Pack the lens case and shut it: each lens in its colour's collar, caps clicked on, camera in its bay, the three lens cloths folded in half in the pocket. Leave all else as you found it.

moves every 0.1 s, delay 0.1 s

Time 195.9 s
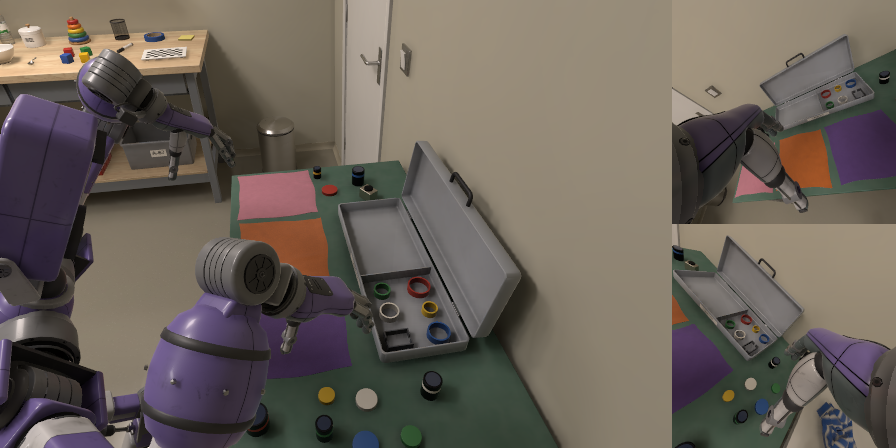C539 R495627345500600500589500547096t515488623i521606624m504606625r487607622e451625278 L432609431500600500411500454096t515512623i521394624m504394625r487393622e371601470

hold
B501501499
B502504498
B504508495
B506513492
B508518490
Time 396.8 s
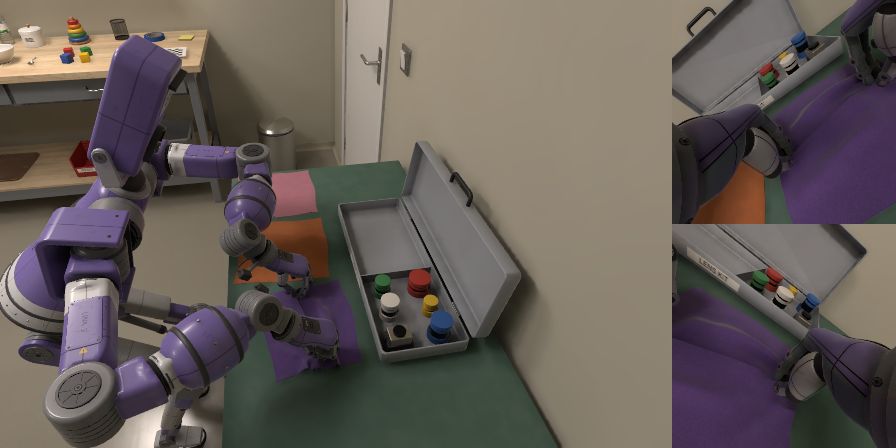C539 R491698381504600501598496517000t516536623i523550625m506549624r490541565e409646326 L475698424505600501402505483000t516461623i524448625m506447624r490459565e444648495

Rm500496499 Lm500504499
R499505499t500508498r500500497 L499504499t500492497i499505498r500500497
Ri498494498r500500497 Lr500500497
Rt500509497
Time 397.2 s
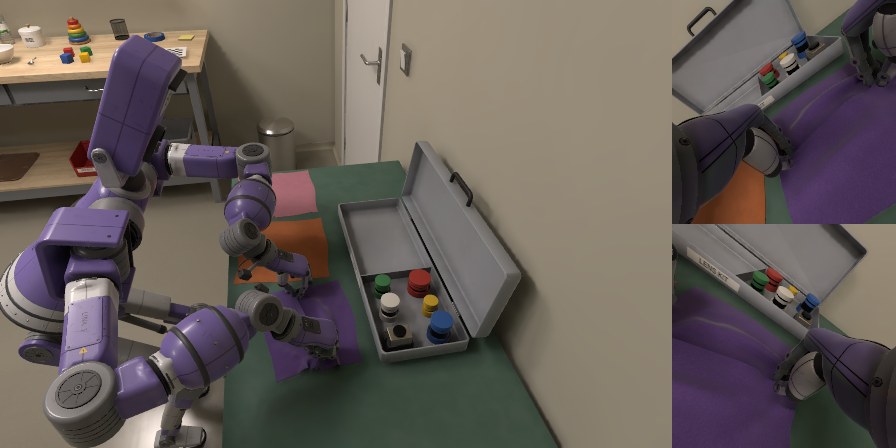C539 R491698381504600501598496517000t516536623i524549625m506548624r490541561e409646326 L475697424505600501402505483000t516461623i524449625m506448624r490459562e444648495

R499505499m500496498r500501497 L499503499r500499497
Rt500509497i498493497
Rr500501498 L499504499r500499498
Rr500501498 Lr500499498
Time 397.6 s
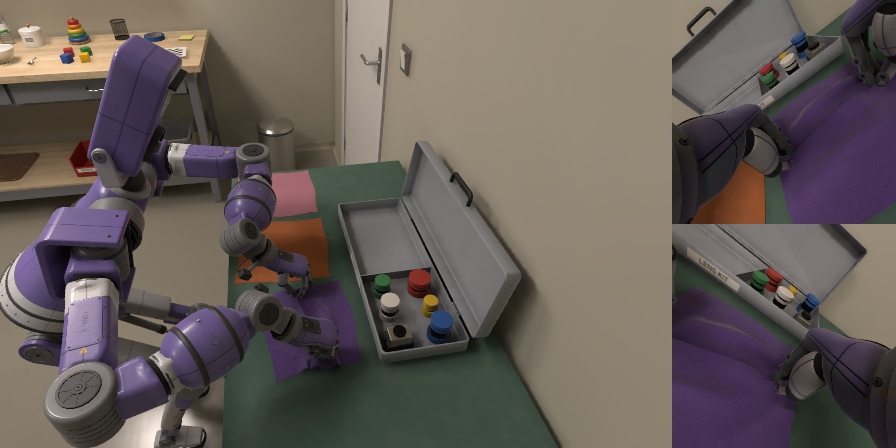C539 R491698381504600501598496517000t516537623i524549625m506548624r490542558e409646326 L475697424505600501402505483000t516461623i524449625m506449624r490458558e444648495

hold
Rr500501499 Lr500499499
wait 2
R499502499 L499502499
R499500499 L499499499
R499496499 L499496499
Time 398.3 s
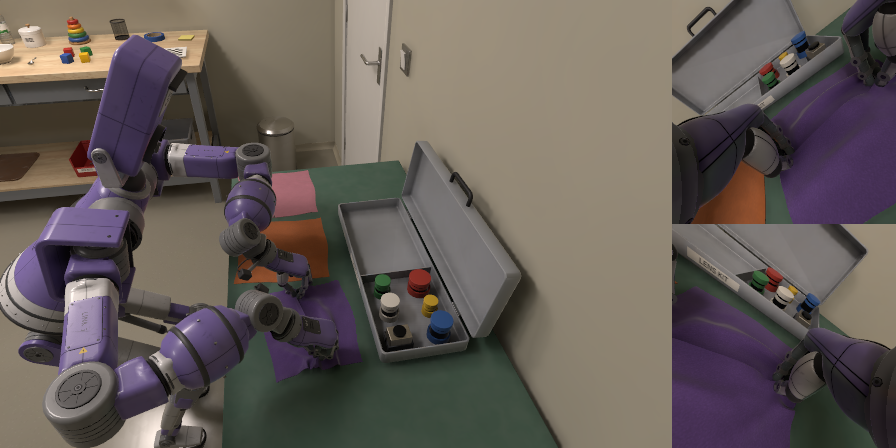C539 R491697381504600501598496517000t516537623i524549625m507548624r490543556e409646326 L475697424505600501402505483000t516461623i524449625m506449624r490457556e444648495

R499493500 L500492499m500503498
R500491500i498494498 L500490500
R501491500 L500490500
R501490500 L500491500t500492498
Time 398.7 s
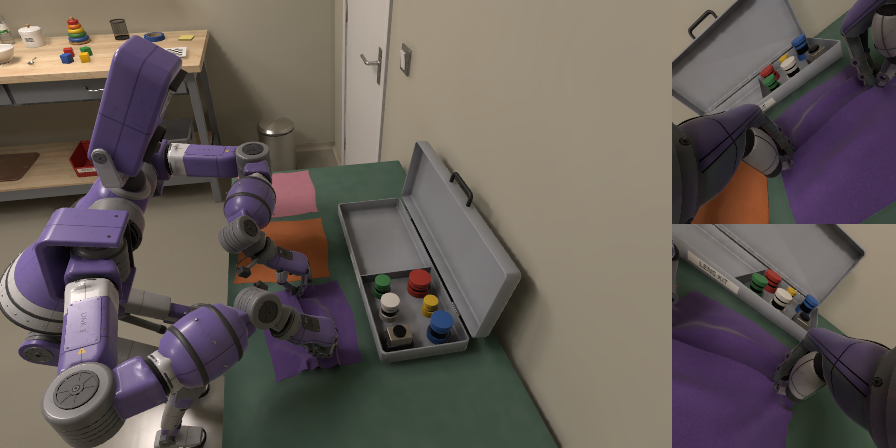C539 R491695381503600501598497517000t516537623i524548625m506547624r490543556e409646326 L475695424504600501402504483000t516461623i524449625m506449624r490457556e444646495

R500490500 L500491500
R500491500t500508498m499496499 L500491500
R500493500 L500492500i498506498
R500494500i499496498m499496498 L500494500m499504498
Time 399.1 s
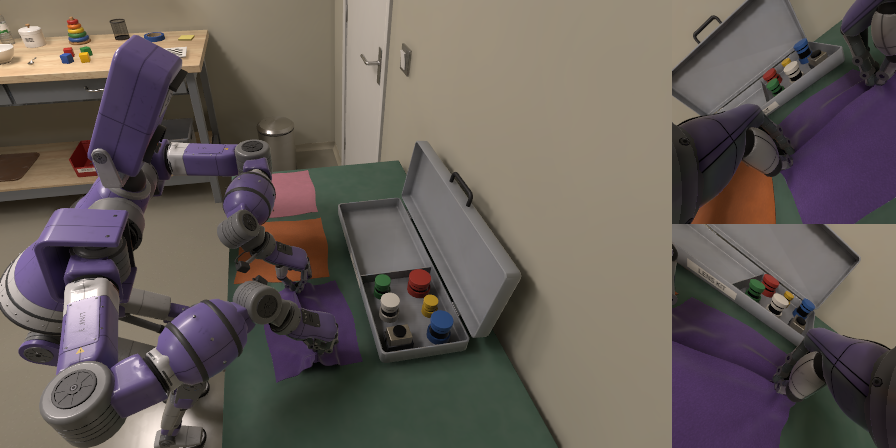C539 R491691381503600501598497517000t516539623i523546624m506547624r490543556e409645326 L475691424504600501402504483000t516460623i524449625m506448624r490457556e444645495

R500495500t500509497m500496498 L500496500
Ri498495498 L500498500
L500499500m500504499
hold
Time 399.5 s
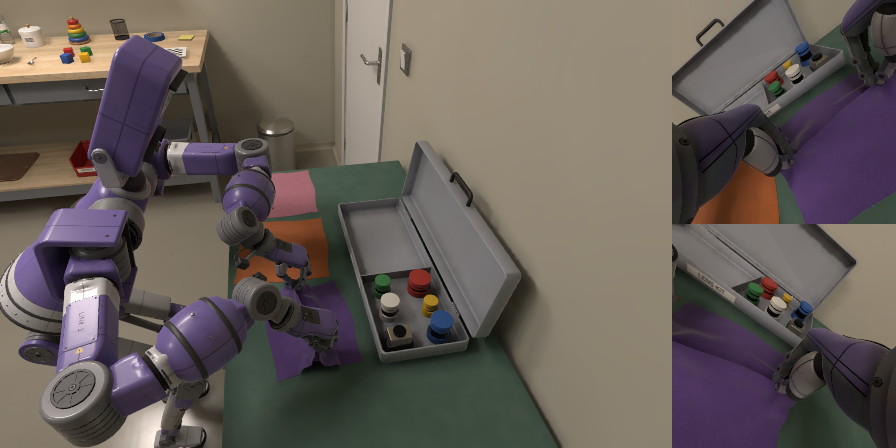C539 R491689381503600501598497517000t516539623i524547625m506546625r490543556e409645326 L475689424504600501402504483000t515461624i523449625m505449624r490457556e444644495

Lt501491497i499506498
Lm500504498
Li499506498
hold
R500499500 L500499500i498506498
R499495500 L501495500e500491500
R498490500 L502490501e500485501
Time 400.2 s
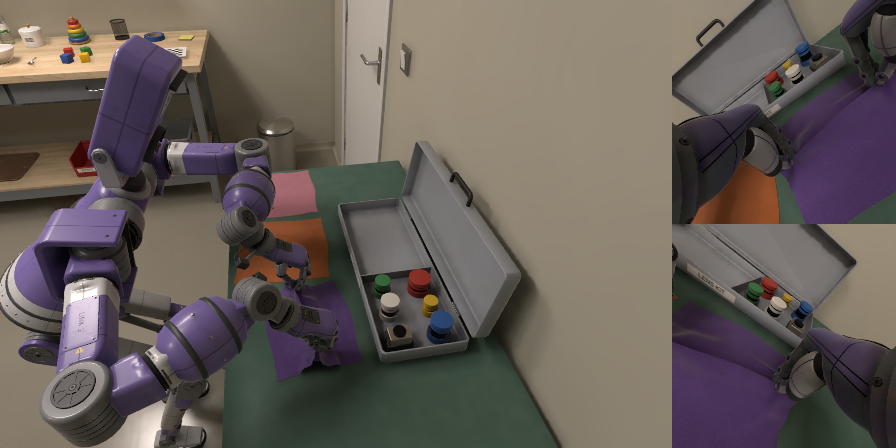C539 R491689381503600501598497517000t516539623i523547625m507546625r490543556e409645326 L475689424504600501402504483000t516461624i524449626m506449624r490457556e444644495

R498484499 L502484501e499480501
R497480499 L502480501e498478502
R497478499 L503478500e497475501
R497480499 L503479501e497477499
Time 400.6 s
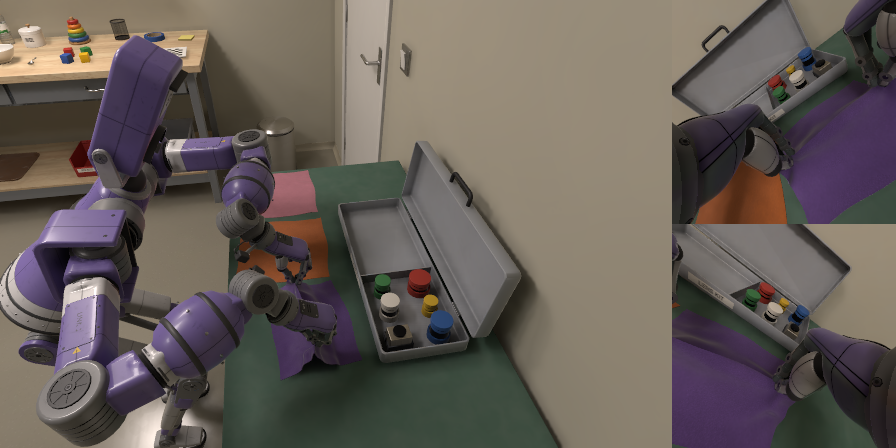C539 R490683381504600501598496517000t516539623i523547625m507546625r490543556e408644326 L476683424504600501402504483000t516461624i524450626m506450624r490457556e444636495

R498479499 L503479500e497481500
R497479500e500498500 L503479500e497484500
R497478500e502496501 L503478501e495481500
R497479500 L503479501e494477500
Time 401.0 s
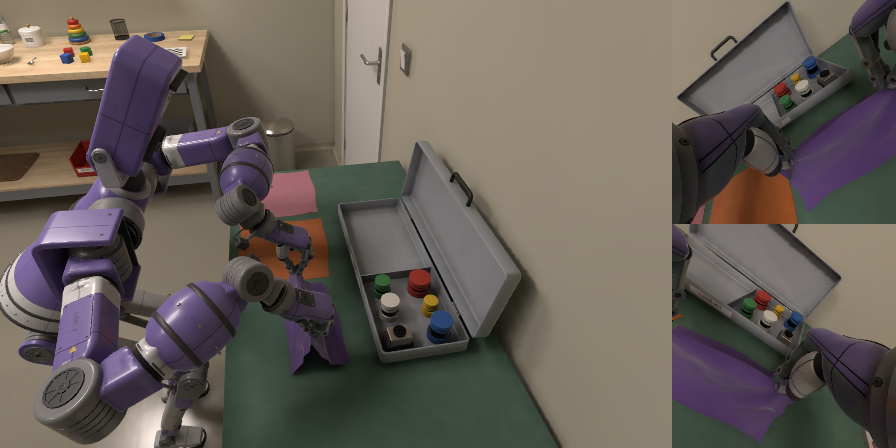C539 R489675380504600501598496517000t516539623i523547625m507546625r490543556e408643326 L477674424504600501402504483000t516461624i524450626m506450624r490457556e443628495

R497478499 L504478501e495481499
R497479499 L503479500e496486498
R498480500 L503480500e496487498
R498483500 L502483500e495486499
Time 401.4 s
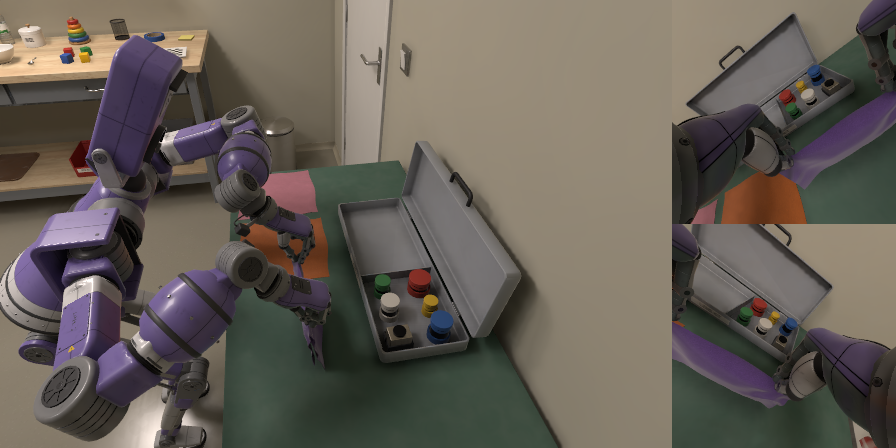C539 R488665380503600501598497517000t516539623i523547625m507546625r490543556e410641326 L478665425504600501402504483000t516461624i524450626m506450624r490457556e440619495

R498486499 L502486501e495486500
R498490499 L501489501e495487500
R499494500 L501494500e497492499
hold
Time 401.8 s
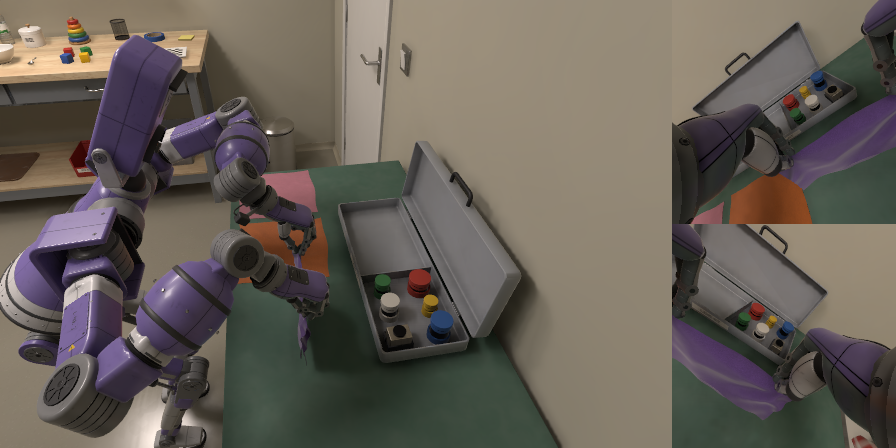C539 R487660380503600501598497517000t516539623i523547625m507546625r490543556e411640327 L479660425504600501402504483000t516461624i524450626m506450624r490457556e439615495

hold
hold
hold
hold
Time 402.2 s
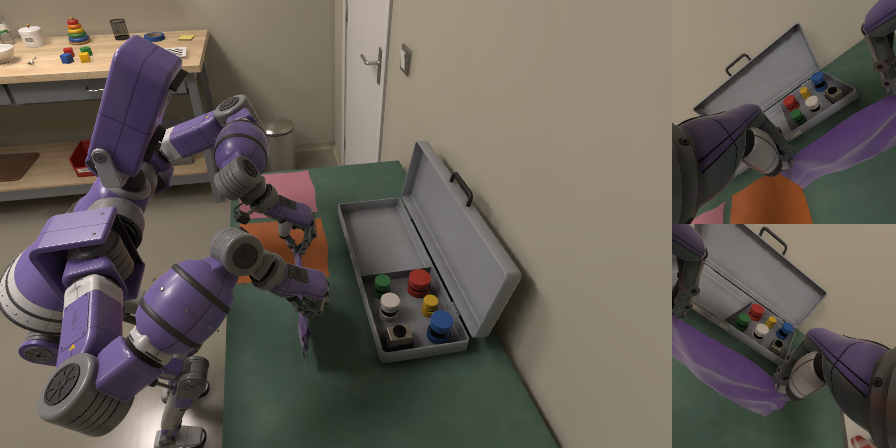C539 R487659380503600501598497517000t516539623i523547625m507546625r490543556e411640327 L479659425504600501402504483000t516461624i524450626m506450624r490457556e438614495

hold
hold
hold
hold
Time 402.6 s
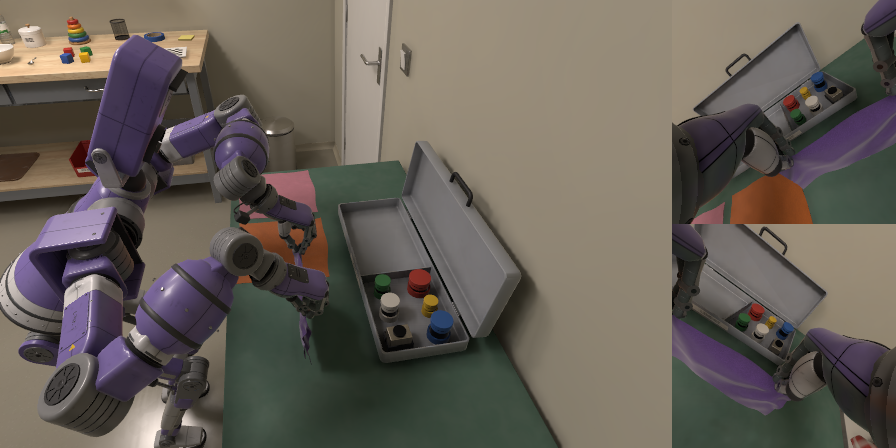C539 R487659380503600501598497517000t516539623i523547625m507546625r490543556e411640327 L479659425504600501402504483000t516461624i524450626m506450624r490457556e438614495

hold
hold
hold
hold
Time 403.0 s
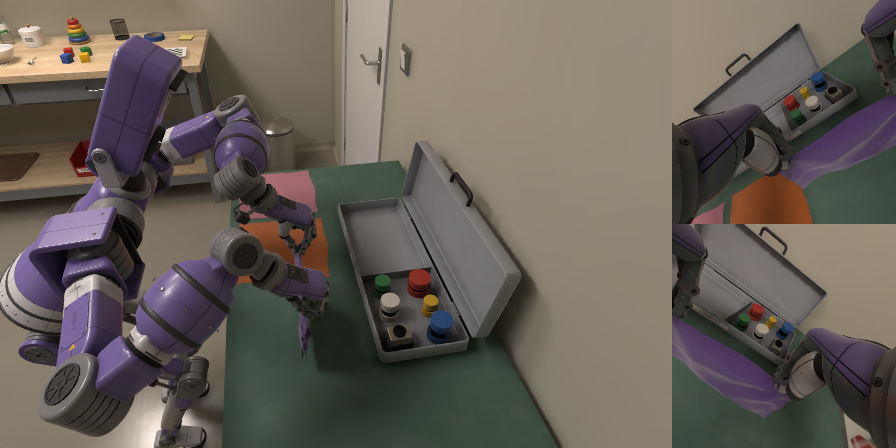C539 R487659380503600501598497517000t516539623i523547625m507546625r490543556e411640327 L479659425504600501402504483000t516461624i524450626m506450624r490457556e438614495

hold
hold
hold
hold
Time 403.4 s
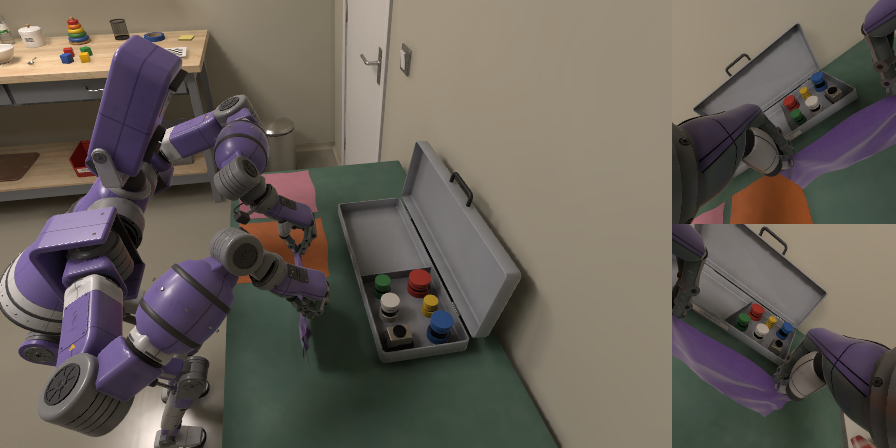C539 R487659380503600501598497517000t516539623i523547625m507546625r490543556e411640327 L479659425504600501402504483000t516461624i524450626m506450624r490457556e438614495

hold
R500500508 L500500508
R501500517 L501500517
R502499526 L501499526
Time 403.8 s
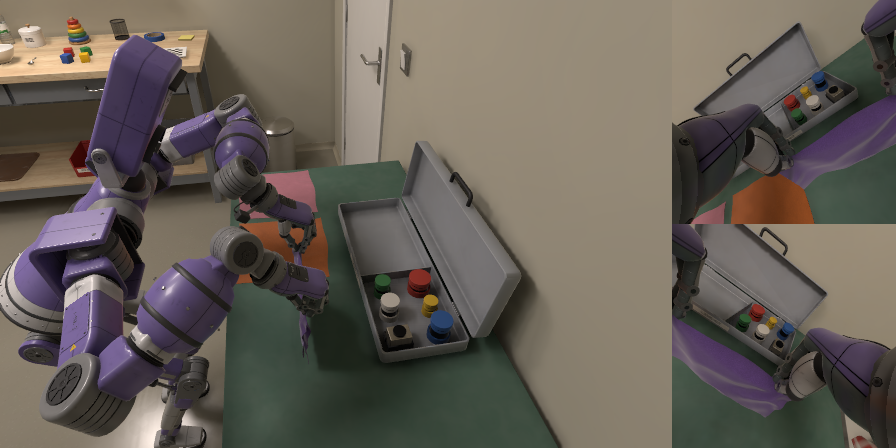C539 R487659383503600501598497517000t516539623i523547625m507546625r490543556e413640328 L479659428504600501402504483000t516461624i524450626m506450624r490457556e438614498

R502499531 L502499531
R501499533 L502499533
R501500533 L501500533500500501500e494500531
R501500533 L501500533e492499531
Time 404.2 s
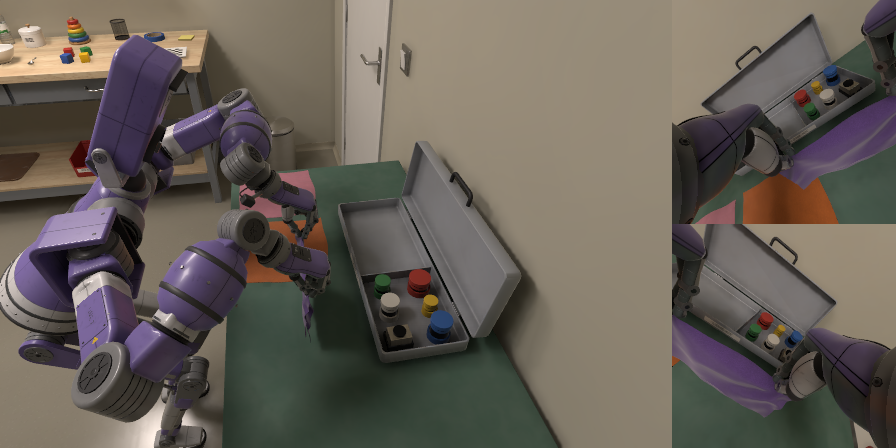C539 R487659394503600501598497517000t516539623i523547625m507546625r490543556e420640331 L480659439504600501402504483000t516461624i524450626m506450624r490457556e438615508

R501500533 L501499533
R501499533 L502499533
R502499534e524492520 L502499533
R503499533 L503500533
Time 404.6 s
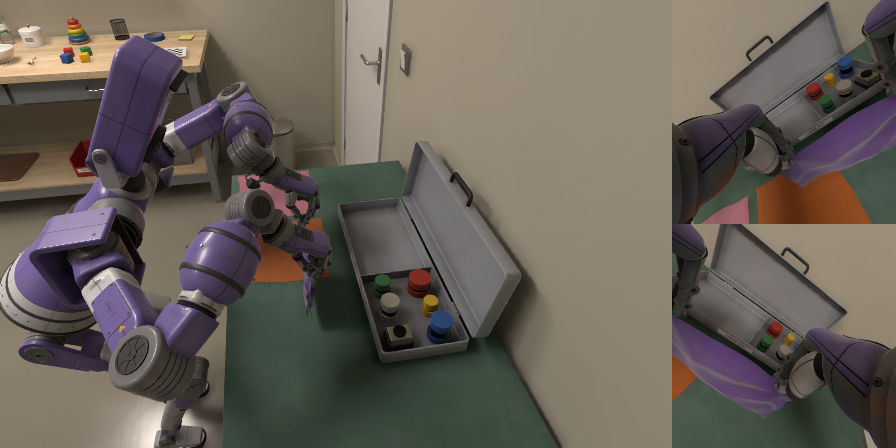C539 R488659408503600500598497517000t516539623i523547625m507546625r490543556e431639338 L481658453504600501401504483000t516461624i524450626m506450624r490457556e434615520

R504499533 L503500533
R506500533 L505500533
R507501533 L507500533
R509501532 L510500532e487504523
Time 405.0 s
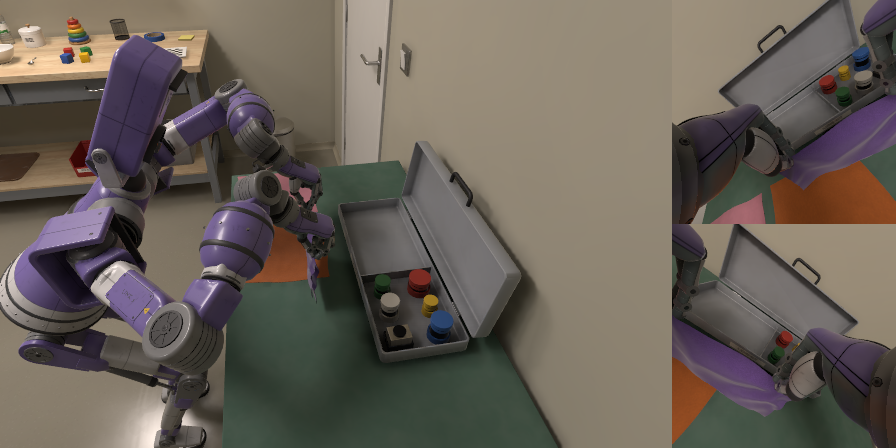C539 R490659422503600500598497517000t516539623i523547625m507546625r490543556e440636348 L482658466504600501401504483000t516461624i524450626m506450624r490457556e430618532

R511501532 L511501532e487504521
R512500531 L512501531e488505519
R512501531 L513501532e489508518
R514501531 L514501531e490508516
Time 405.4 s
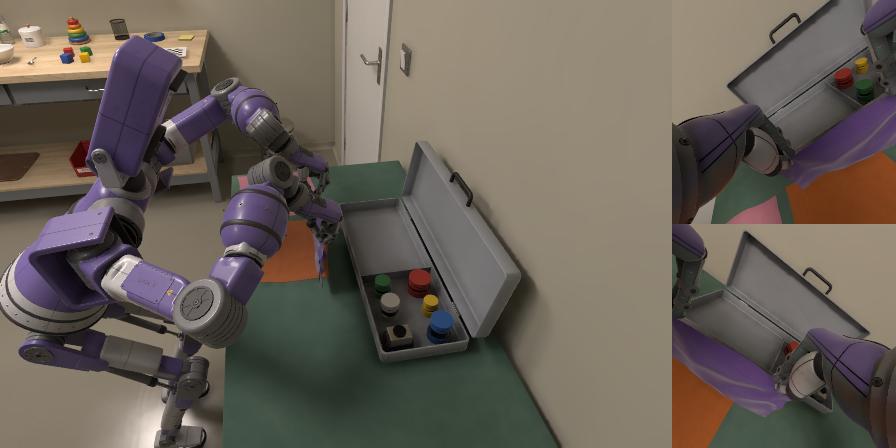C539 R494659435503600500598497517000t516539623i523547625m507546625r490543556e449635359 L487659479503600501401504483000t516461624i524450626m506450624r490457556e425620540

R515502529 L515502529e491506513
R520503524 L520502524
R524504518 L524503519
R527505512 L527505512
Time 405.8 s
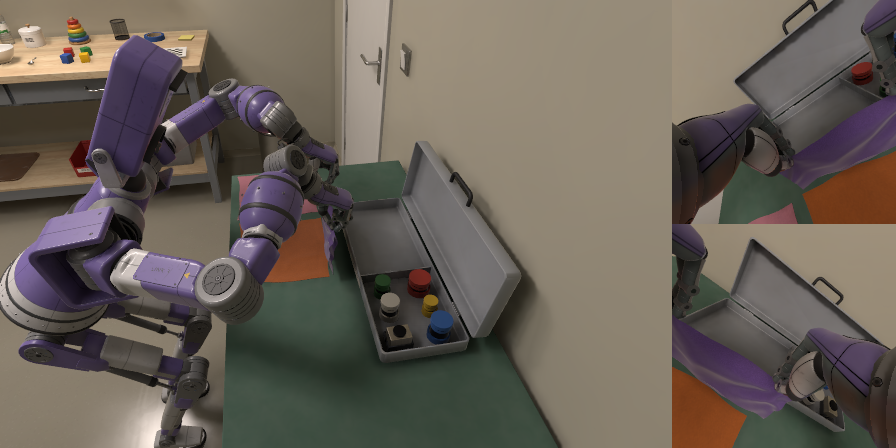C539 R502660446503600500598497517000t516539623i523547625m507546625r490543556e454634370 L494659490503600501401503483000t516461624i524450626m506450624r490457556e422623546

R526505508 L526505507
R521504504 L521504503
R516502502 L516503503
R509501501 L509502501
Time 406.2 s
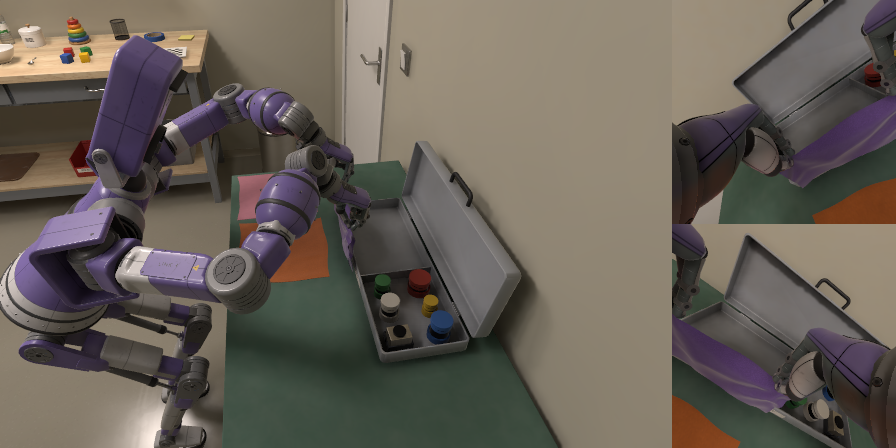C539 R511662449503600500598497517000t516539623i523547625m507546625r490543556e457635377 L504661493503600501401503483000t516461624i524450626m506450624r490457556e425625543

hold
L500499500500500499500
hold
hold
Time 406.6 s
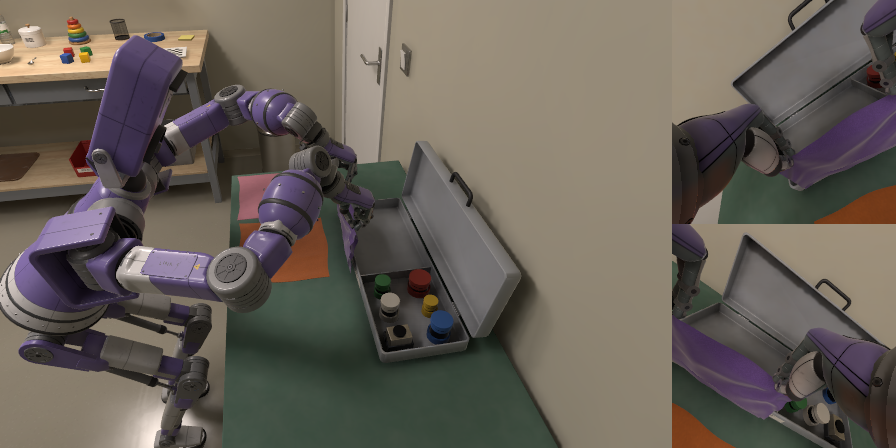C539 R513662449503600500598497518000t516539623i523547625m507546625r490543556e457635378 L505662494504600501401504483000t516461624i524450626m506450624r490457556e426626542

hold
L501501500
R503502501 L504502501
R507504501 L507504501
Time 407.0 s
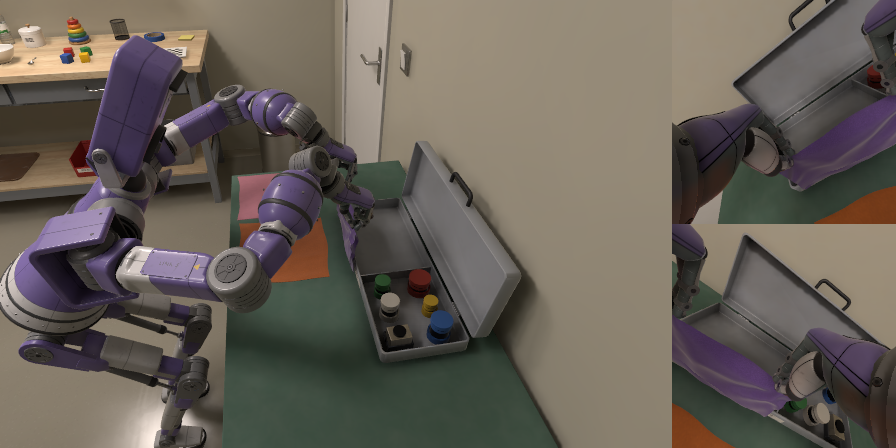C539 R513662449503600501598497517000t516539623i523547625m507546625r490543556e457635377 L505662494504600501402504483000t516461624i524450626m506450624r490457556e426626542

R511506502 L511506502
R514507503500500499500 L513508502
R515508503 L514508502500500499500e505501494
R514509503500500499500 L514508502
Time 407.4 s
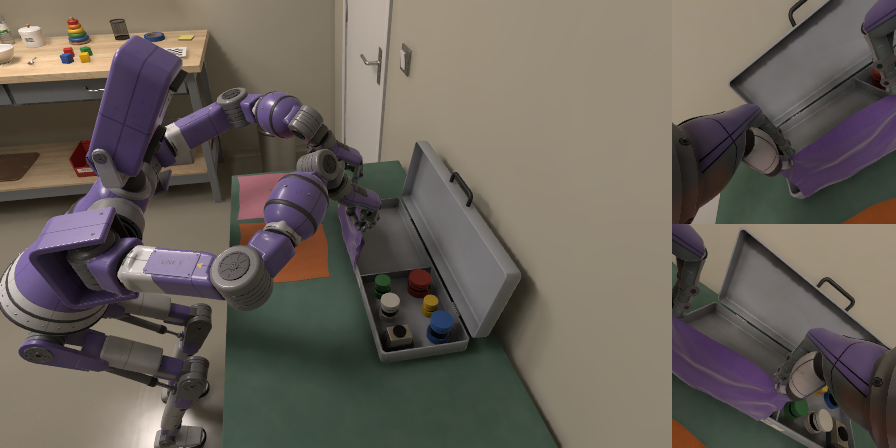C539 R518665450504600500598496517000t516539623i523547625m507546625r490543556e458636380 L511665495504600501402504483000t516461624i524450626m506450624r490457556e428627540

R514509502 L515508502
R514509503500500499500 L514509502500500499500
R515509503 L514509503
R514509502500500499500 L514510503
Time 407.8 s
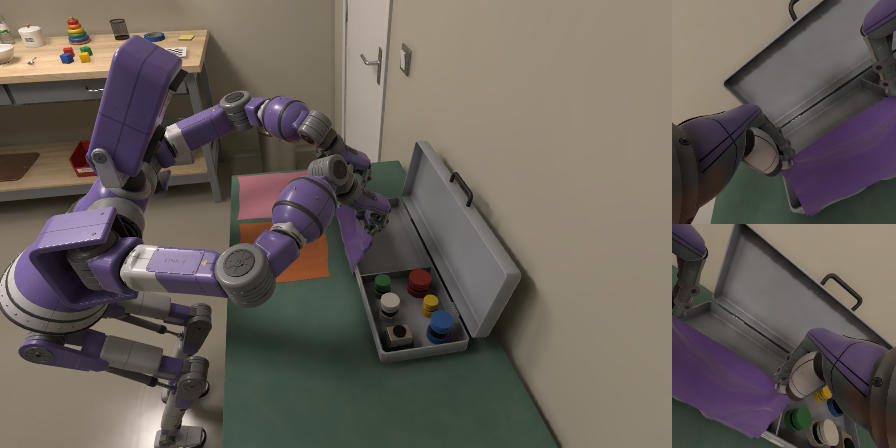C539 R524668451505600500598495517000t516539623i523547625m507546625r490543556e459638383 L516668495505600501402505483000t516461624i524450626m506450624r490457556e430628538

R513510502501500498500 L513510502501500499500
R513511502 L513510502501500498500
R512511502500500498500 L512511502
R512510502 L512512503500500498500
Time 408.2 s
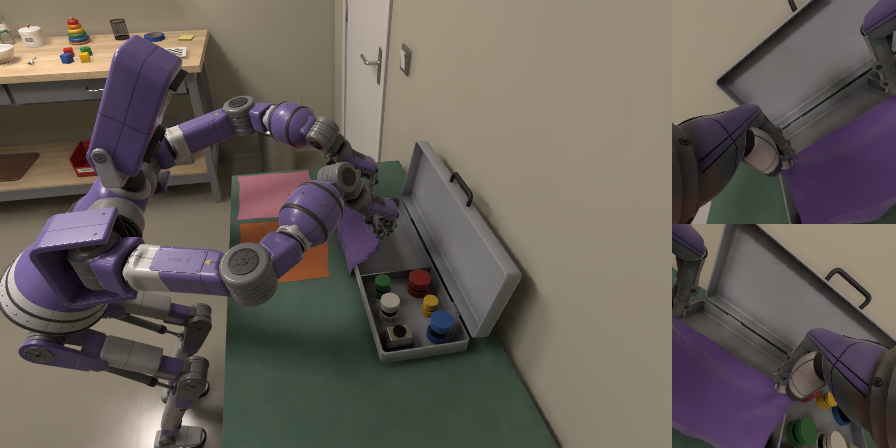C539 R529672451506600501598494517000t516539623i523547625m507546625r490543556e459640385 L522672496506600502402507483000t516461624i524450626m506450624r490457556e432631535

R511510502500500499500 L512510502
R510509502501500499500 L510509502
R508508501 L508507501500500499500
R506506501500500499500 L506505501
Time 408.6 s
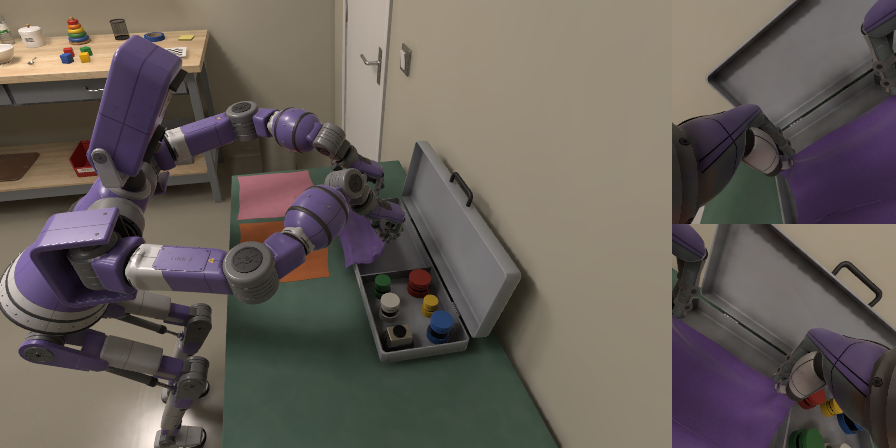C539 R534677452508600501598492517000t516539623i523547625m507546625r490543556e460642388 L526676497508600502402508483000t516461624i524450626m506450624r490457556e434634533

R503503501 L503503500500500499500
R501501500500500499500
hold
R500500500
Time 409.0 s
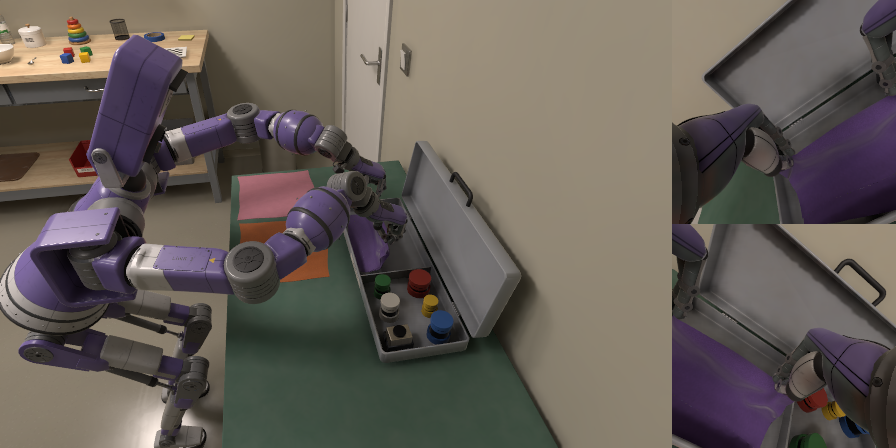C539 R535677453509600501598491517000t516539623i523547625m507546625r490543556e460643389 L527677497509600501402509483000t516461624i524450626m506450624r490457556e434635532

hold
hold
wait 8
R501501500 L501501501
R503503500 L503503501
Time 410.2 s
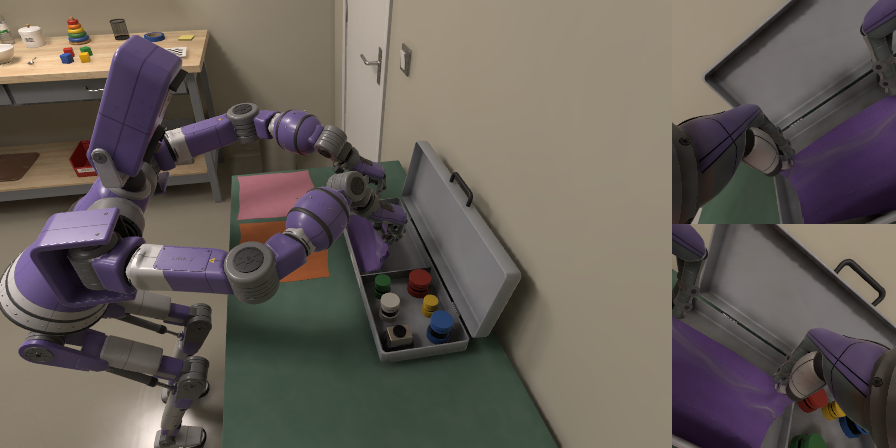C539 R535677453509600501598491517000t516539623i523547625m507546625r490543556e460643389 L527677497509600502402509483000t516461624i524450626m506450624r490457556e434635532

R504504501 L504504500
R504505501 L505504500500500499500
R504504501500500499500 L504504500
R504504500 L504504501
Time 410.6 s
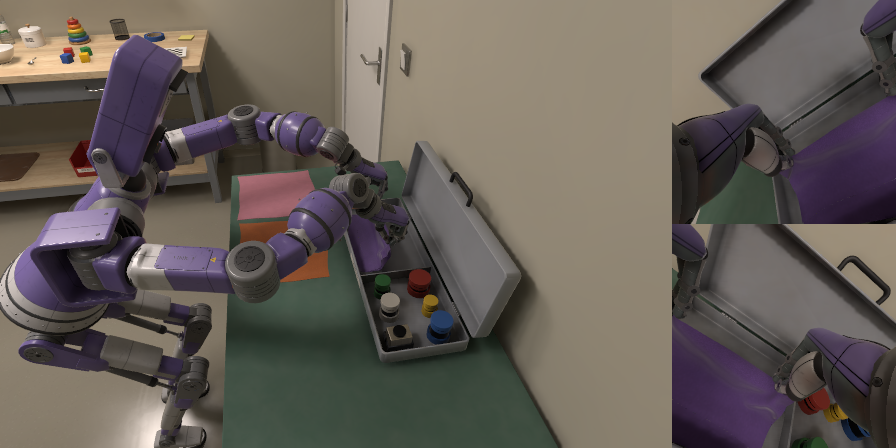C539 R536679453509600501598491517000t516539623i523547625m507546625r490543556e460643390 L529679498510600502402510483000t516461624i524450626m506450624r490457556e435636531

R504504501 L504504501
R504504501500500499500 L504504501500500499500
R504504501 L504505500
R504504500 L504505501
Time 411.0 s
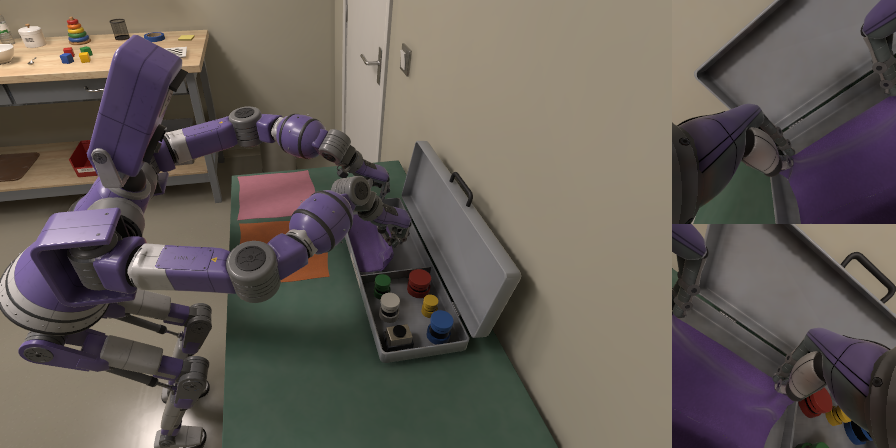C539 R538681453510599501598490517000t516539623i523547625m507546625r490543556e460644391 L531681498510599502402511483000t516461624i524450626m506450624r490457556e435637530

R504504501 L504505501501500499500
R504505501501500499500 L504504501
R504505501 L504504500
R504505500 L504504500
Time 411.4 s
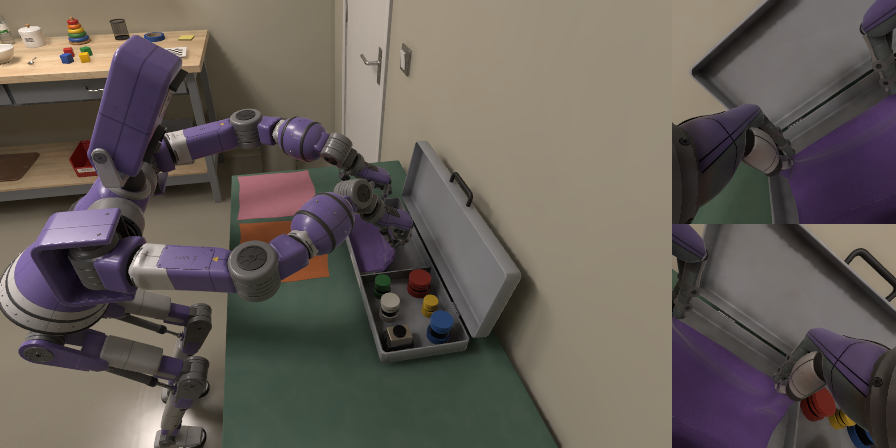C539 R540682454511599502598489517000t516539623i523547625m507546625r490543556e460645392 L532682498511599502402511483000t516461624i524450626m506450624r490457556e436638529

R504504501 L504504500500500499500
R504504501500500499500 L504505501
R504505501 L504505501
R504505500 L504505501e501499497
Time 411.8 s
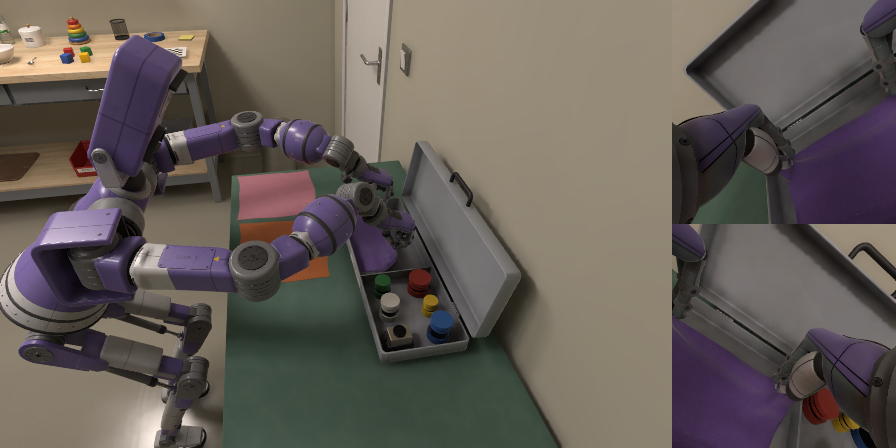C539 R542684454512599502598488517000t516539623i523547625m507546625r490543556e460646393 L534684498512599502402512483000t516461624i524450626m506450624r490457556e437639528

R504504501 L504504501500500499500
R504504501500500499500 L504504501
R504504501 L504504501
R504505500 L504505501
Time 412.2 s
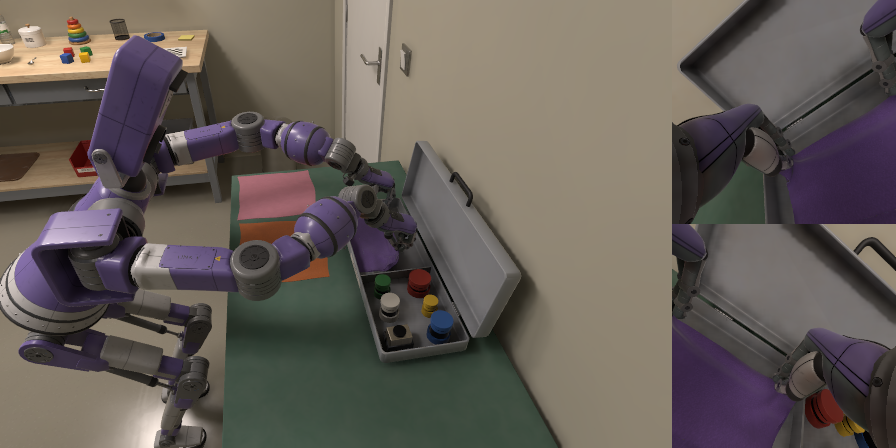C539 R543686454512599502598487517000t516539623i523547625m507546625r490543556e461647395 L536686499513599502402513483000t516461624i524450626m506450624r490457556e437640527

R504505500500500499500 L504505500500500499500
R504505500 L504505500
R503505501 L503504501
R503505501 L503504501
